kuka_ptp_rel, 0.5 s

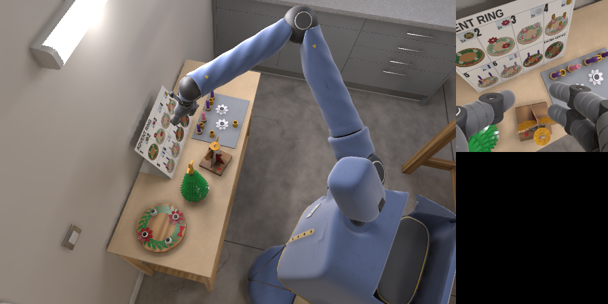R joints 129 26 -128 104 -68 9 -101, 849 -195 406, 31 -16 -93, -16 -98 12, 40, tips 0 -32 177, 15 30 178, -15 31 178. Torso joints 815. Base. Camera 244 424 1576, 25 -42 -87, -85 -52 1

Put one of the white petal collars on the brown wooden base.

PTP_REL {A1 -0.88, A2 12.05, A3 -5.91, A4 4.32, A5 5.25, A6 -12.32, A7 -6.67}
GRIP(40.1)
